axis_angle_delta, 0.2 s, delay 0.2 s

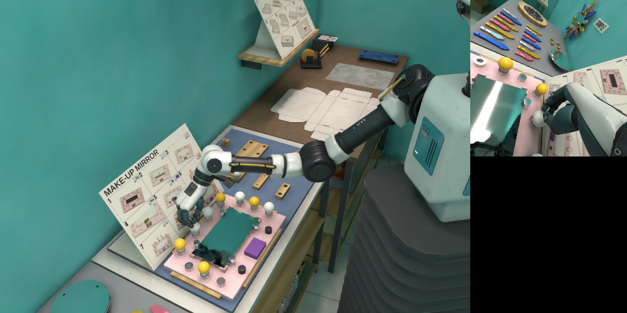R 622 -244 105, 1 0 -100, 84 54 1, 0, tips 16 47 120, 24 59 125, 6 57 125, -10 40 65, -22 39 58. Base. Camera 574 659 1024, -8 -80 -60, -99 13 -3

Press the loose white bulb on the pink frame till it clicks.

position: -0.7 0.0 -2.1; rotation: -0.10 0.99 0.03 0.6; gripper: 1.8; thumb: -0.1 -2.2 0.6; index: 0.0 0.0 0.0; middle: 0.0 0.2 0.0; ring: 0.0 0.0 0.2; little: 0.0 0.0 0.0
base: 0.0 0.0 0.0
